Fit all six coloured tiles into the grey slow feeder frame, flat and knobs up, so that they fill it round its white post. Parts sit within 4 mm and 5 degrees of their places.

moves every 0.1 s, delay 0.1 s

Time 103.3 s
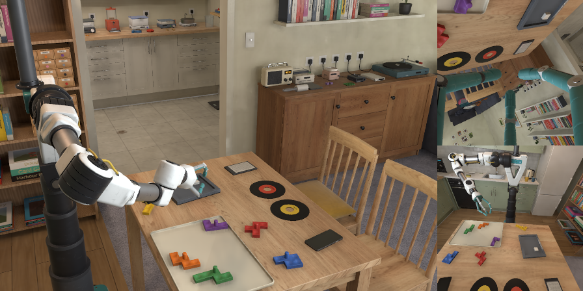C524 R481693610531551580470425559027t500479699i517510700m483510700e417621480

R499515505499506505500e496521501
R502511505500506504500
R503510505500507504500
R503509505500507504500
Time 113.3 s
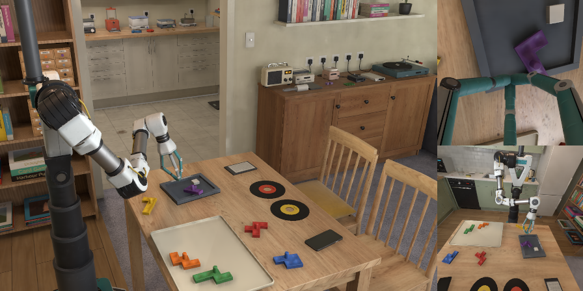C524 R451736692528596504595473486000t500495699i504503700m495503699e416694604

hold
hold
R504493501501498499500t500513495i482489491m517490492
R510488502503496499500t500505497i490494494m509495495
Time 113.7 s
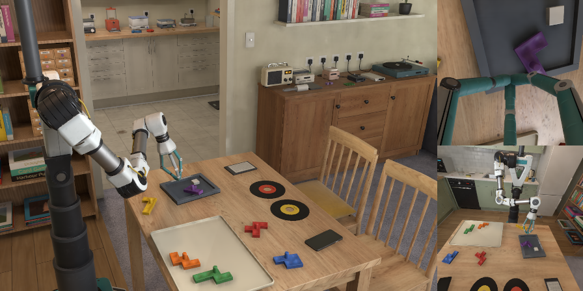C524 R451736693528596504595473486000t500495699i504503700m495503699e416693605

R521488504507492499500t500493499i505502498m496502498
R530493505510490499500t500485501i513507500m488507500
R535497505511489500500i513508501m488508501
R532500505510490500500t500492501
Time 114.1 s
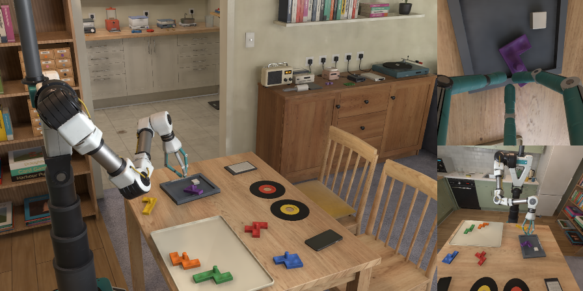C524 R459733695528595514596473493016t500484699i512507699m488507699e420693601

R523504504507492501500
R514507503
R506506502502498500500
hold
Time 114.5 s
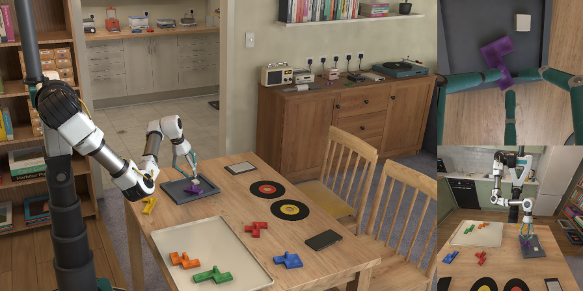C524 R467734697525594524597474499027t500480699i517510699m483510699e424692596

hold
hold
R498508502
R498516503499500500500e500500499
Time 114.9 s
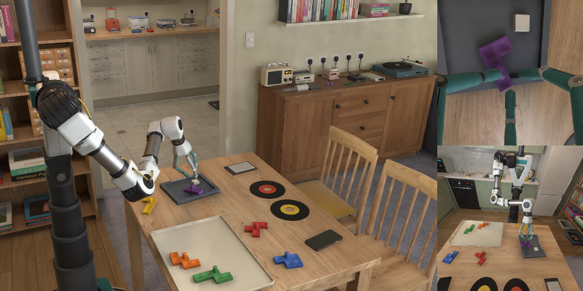C524 R468735697526593525597474499027t500480699i517510699m483510699e424692595

R498525503
R499529502499500500500
R498530501
R498526501
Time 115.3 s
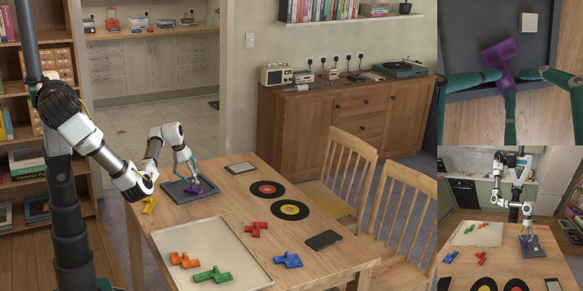C524 R467743698525594523597474500027t500480699i517510699m483510699e423692595

R499520501
R499515500
hold
hold
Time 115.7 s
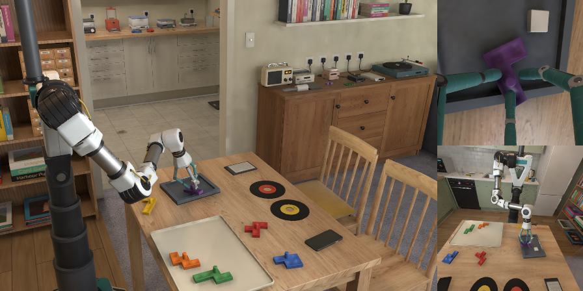C524 R467750698525594524597474500027t500480699i517510699m483510699e421693595

R499501500
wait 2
Rm499500501
Rt500502500i498499500m501498500
Rt500505500i496497500m503497500
Rm503497500
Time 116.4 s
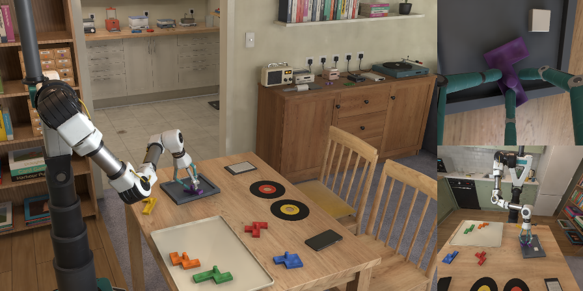C524 R467751698525594524597474500025t500481699i516510699m484510699e421694595

Rt500504500i496498500m503498500
Rt500504500i496498500m503498500
Rt500505500i496498500m503498500
Rt500500501i500499500m503498500
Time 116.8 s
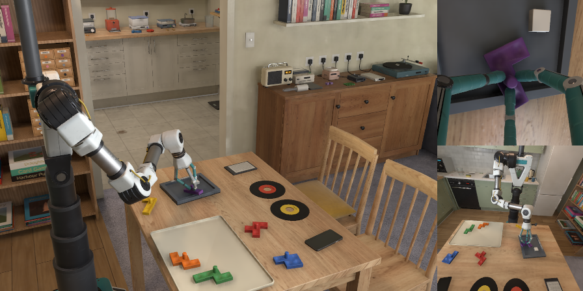C524 R467751698525594524597474500014t500487700i512507700m488507699e421694595

R499499500t500502499i496498498m503499499
R499498500t500508497i490494496m509495497
R499495501t500513495i484491493m514492494
R498491501t500510496i488493495m511493495
R498486501t500509497i489493496
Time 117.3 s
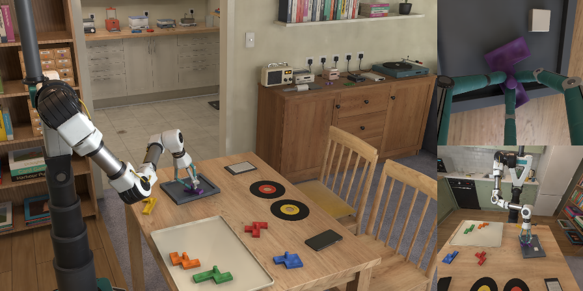C524 R467750697525594524597474500012t500488699i510506699m489506699e421694595

R499482501
R499481500
R499481500e507495501
R499484500
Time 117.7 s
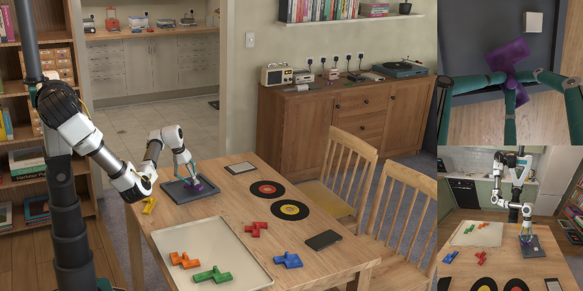C524 R467745698525594524597474499011t500488699i511506699m489506699e422693595

R499487501
hold
hold
R499499500
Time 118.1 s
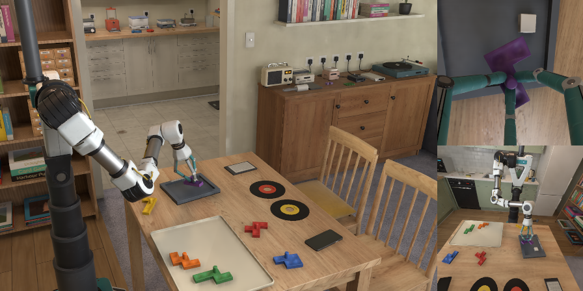C524 R467740698525594524597474500011t500488699i511506699m489506699e423692595

hold
hold
R495494501500501500500
R491489503501503501500
R481487507501507503500
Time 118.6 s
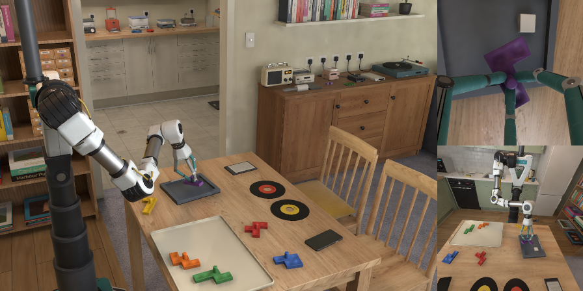C524 R467739698525594524597474499011t500488699i511506699m489506699e423692595

R472491510502511505500
R461495514503517508500
R455499515504521509500
R456506515503522509500e468510520
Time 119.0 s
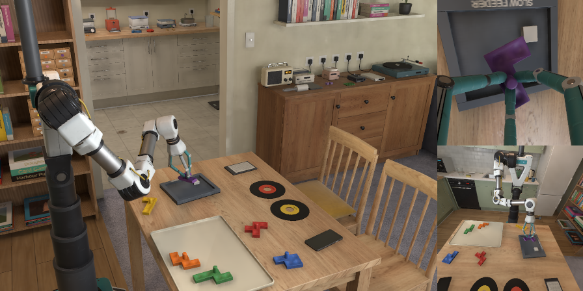C524 R459736701523595523597480487011t500488699i511506699m489506699e418694600

R461513513502520508500e471509516
R473519509502516506500
R483522506501511504500
R492520502501506502500
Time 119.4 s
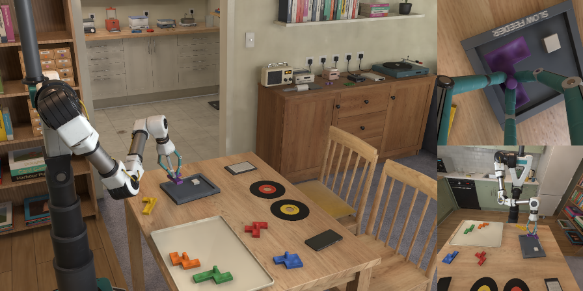C524 R445740705518596521592490463011t500488699i511506699m489506699e407697606

R497516501
R499509500
hold
hold
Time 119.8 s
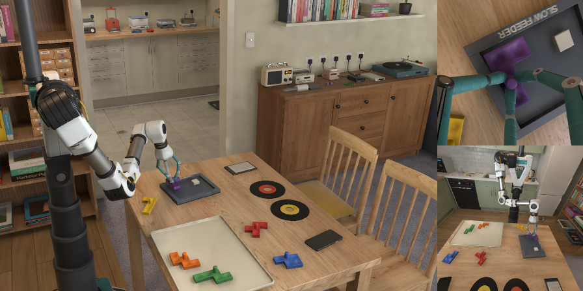C524 R443745705518596521590492458011t500488699i511506699m489506699e404698606

Rt500508497i488494496m511492495
hold
R499501501
R499502502499500501500
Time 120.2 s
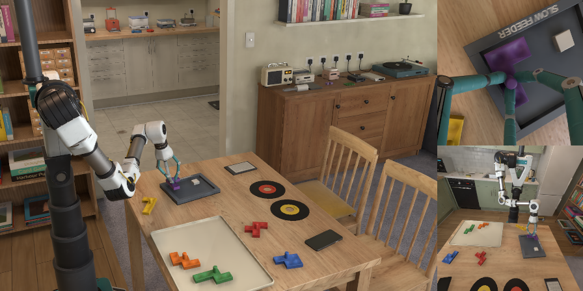C524 R443746705518596521591492458011t500488699i510506699m489506699e404698606

R498504504497501502500
R498504503
R499505502
R499505501
